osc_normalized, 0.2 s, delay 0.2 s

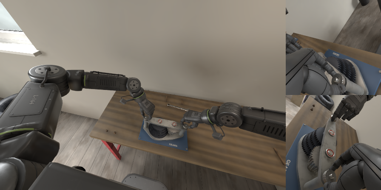R 415 -140 948, 0 0 -100, 36 93 0, 12, tips 9 22 104, 13 54 105, 5 38 53, -8 36 47, -18 35 42. L 417 68 948, 0 0 -100, 41 91 0, 9, tips 16 -24 105, 13 -54 105, 6 -38 53, -8 -36 47, -18 -35 43. Base. Camera 132 19 1426, 67 16 -72, 23 -97 0

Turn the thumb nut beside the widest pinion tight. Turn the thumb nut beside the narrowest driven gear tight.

[-0.001, -0.040, 0.085, 0.000, 0.000, 0.000, 0.57, 0.005, -0.034, 0.001, 0.000, 0.028, 0.001, 0.000, -0.003, 0.010, 0.000, 0.000, 0.000, 0.000, 0.000, 0.000, -0.003, -0.001, 0.000, -0.001, 0.000, -0.253, 1.00, 0.000, 0.000, 0.000, 0.001, 0.007, -0.006, 0.000, 0.000, 0.000, 0.000, 0.000, 0.000, 0.000, 0.000, 0.000, 0.000, 0.000, 0.000]
